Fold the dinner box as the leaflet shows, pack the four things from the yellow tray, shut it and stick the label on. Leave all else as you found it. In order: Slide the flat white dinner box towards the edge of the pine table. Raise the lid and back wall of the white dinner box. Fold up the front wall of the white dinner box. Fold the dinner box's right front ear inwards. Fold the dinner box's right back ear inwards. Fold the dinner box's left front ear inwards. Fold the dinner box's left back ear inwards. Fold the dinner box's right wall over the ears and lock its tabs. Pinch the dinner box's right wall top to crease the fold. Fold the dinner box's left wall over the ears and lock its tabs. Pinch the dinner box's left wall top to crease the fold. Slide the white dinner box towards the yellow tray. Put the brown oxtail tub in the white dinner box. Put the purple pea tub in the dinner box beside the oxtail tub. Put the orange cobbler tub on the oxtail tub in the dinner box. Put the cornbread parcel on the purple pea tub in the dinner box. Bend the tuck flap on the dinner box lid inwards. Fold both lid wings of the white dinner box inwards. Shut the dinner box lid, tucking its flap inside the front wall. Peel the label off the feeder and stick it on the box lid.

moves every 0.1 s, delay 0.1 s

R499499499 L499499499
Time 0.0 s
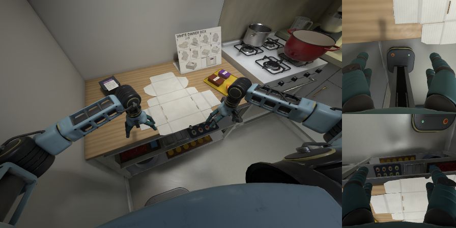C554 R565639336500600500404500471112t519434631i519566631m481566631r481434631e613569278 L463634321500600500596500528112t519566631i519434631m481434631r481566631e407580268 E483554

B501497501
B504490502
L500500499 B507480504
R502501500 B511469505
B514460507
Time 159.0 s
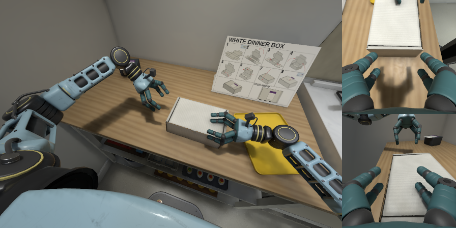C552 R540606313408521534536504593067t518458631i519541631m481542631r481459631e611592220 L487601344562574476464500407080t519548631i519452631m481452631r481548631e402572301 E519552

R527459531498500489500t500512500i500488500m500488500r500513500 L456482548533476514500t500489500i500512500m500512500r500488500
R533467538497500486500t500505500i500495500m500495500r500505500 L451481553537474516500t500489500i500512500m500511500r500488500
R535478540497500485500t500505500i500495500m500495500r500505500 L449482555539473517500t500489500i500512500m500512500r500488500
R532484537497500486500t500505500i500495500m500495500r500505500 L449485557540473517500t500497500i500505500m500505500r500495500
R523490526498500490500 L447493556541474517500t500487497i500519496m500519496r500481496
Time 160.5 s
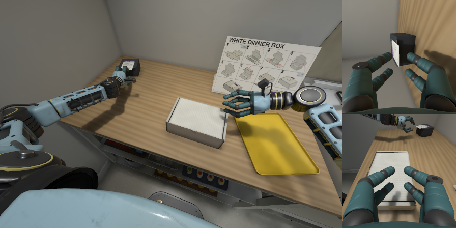C552 R556593331415542532536500593014t518486631i519517631m481518631r481482631e612581238 L432610408501528596499596472027t519522631i519479631m481479631r481521631e393573291 E519552

Ri500495500m500495500r500504500 L489512516
Ri500496500m500495500r500504500 Li500499500
Ri500497500m500496500r500504500
Rt500503499i500496498m500495498r500504499
Rt500500501i500499500m500499500r500503500
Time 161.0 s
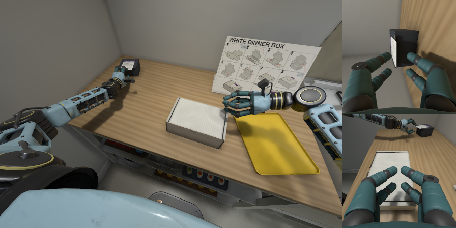C552 R556593331415542532535500593004t518490631i519511631m481511631r481488631e612581238 L428614414501524597500597476029t519523631i519477631m481477631r481523631e398579293 E519552

Rt500499500
Rt500499500
Le502505500
L501499499e505514496
Le509525492
Le513532489
Le517536488
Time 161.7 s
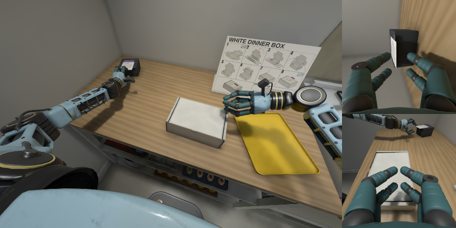C552 R556593331415542532535500594004t518490631i519510631m481511631r481490631e612581238 L429614414501524597500597476029t519523631i519477631m481477631r481523631e399582292 E519552

Le521537487
Le525537488
Le528535489
Le532534490
Le534531492
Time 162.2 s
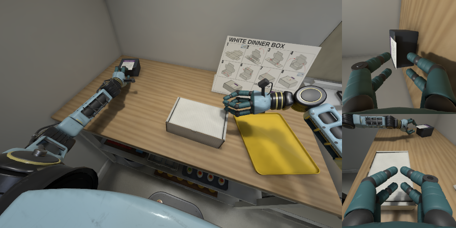C552 R556593331415542532535500594004t518490631i519510631m481511631r481490631e612581238 L429614414501525597500597475029t519523631i519477631m481477631r481523631e406595288 E519552

Le529523495
L499500498
hold
hold
hold
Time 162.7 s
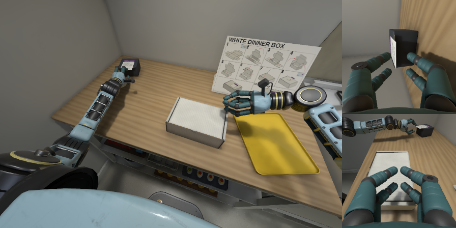C552 R556593331415542532535500594004t518490631i519510631m481511631r481490631e612581238 L428614414501524597500597476029t519523631i519477631m481477631r481523631e414603285 E519552

hold
L500499507
L500500516
L500500521
L499499522500499500500
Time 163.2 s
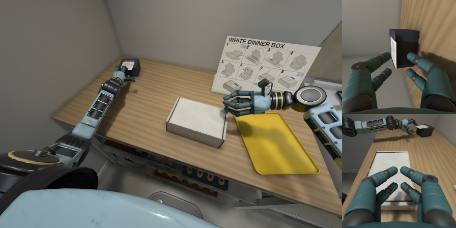C552 R556593331415542532535500593004t518490631i519510631m481511631r481490631e612581238 L428615417500524597500597476029t519523631i519477631m481477631r481523631e416603287 E519552

L500499519
L499498515t500496500i500505500m500505500r500495500
L500499509
Lt500496500i500505500r500495500
Lt500496500i500505500m500505500r500495500
